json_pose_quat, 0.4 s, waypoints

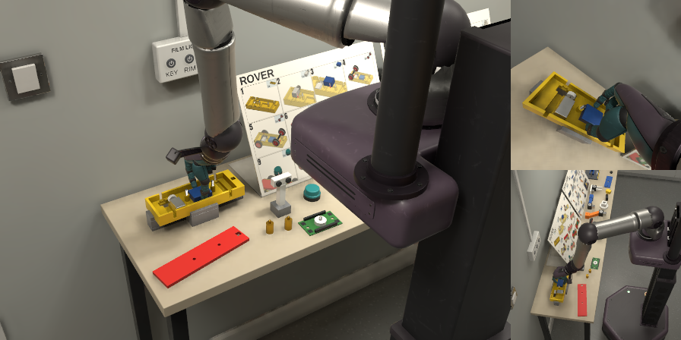R 538 149 63, -1 0 -100, 100 -1 -1, 22, tips 15 22 124, 16 73 126, 6 45 63, -10 43 56, -22 42 51. Base. Camera -474 589 884, 71 -41 -57, -51 -86 -1
{"arm": {"position": [0.538, 0.149, 0.063], "rotation": [0.003, -0.712, -0.702, 0.001], "gripper": 0.022, "thumb": [0.015, 0.022, 0.124], "index": [0.016, 0.073, 0.126], "middle": [0.006, 0.045, 0.063], "ring": [-0.010, 0.043, 0.056], "little": [-0.022, 0.042, 0.051]}, "base": [0.000, 0.000, 0.000]}

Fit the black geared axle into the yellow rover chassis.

{"arm": {"position": [0.538, 0.149, 0.064], "rotation": [0.003, -0.713, -0.702, 0.002], "gripper": 0.023, "thumb": [0.015, 0.020, 0.124], "middle": [0.006, 0.044, 0.065], "ring": [-0.010, 0.042, 0.058], "little": [-0.022, 0.041, 0.052]}}
